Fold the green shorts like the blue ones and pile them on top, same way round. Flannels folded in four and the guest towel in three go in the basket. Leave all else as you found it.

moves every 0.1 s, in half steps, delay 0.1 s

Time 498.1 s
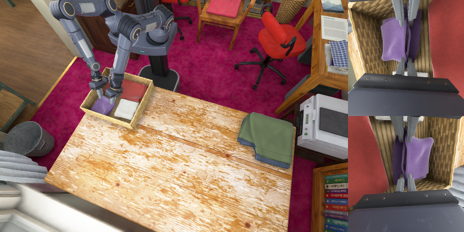C566 R362758404494585447467448421007e355637464 L384758393460584465546552572007e443642432

hold
hold
hold
hold
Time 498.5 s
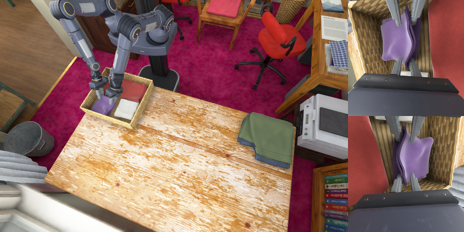C566 R362758404494585447467448421022e355637464 L384758393460584465547552572022e443642432

L500502502
R502500501 L500500502
R503498503 L503496505
R503494505 L504494507
R504490507 L504492507
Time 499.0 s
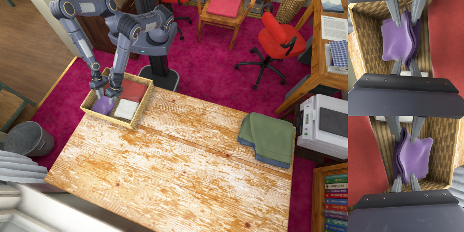C566 R362758404494585447467448421022e355637464 L384757393460584465547552572022e443642433

R504490507500498500500 L504490507
R504490509 L506488507502500500500
R506486509502500500500 L506486509504500499500
R507484511 L507484511
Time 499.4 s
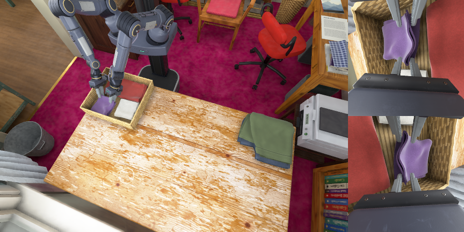C566 R363755406494585447468449421022e357633466 L384754394460585466547551572022e443638435

R507482513503500497500 L507482513502500500500
R505482513 L507482513503500497500
R504476509505498497500 L507478513505500497500
R507474511509498496500 L507474513509498496500
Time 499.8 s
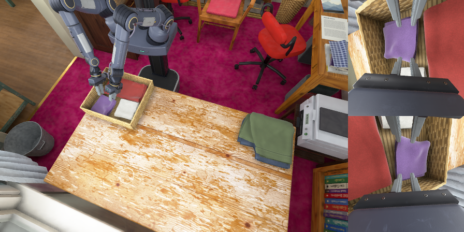C566 R364751408495586449467451420022e358630468 L385751396461586467547549573022e441634439

R506466509511496495500 L509468512511496495500
R506462509513496495500 L507460513513496493500
R506458507513496495500 L509458510513496493500
R508456508515496494500 L509456510513496493500
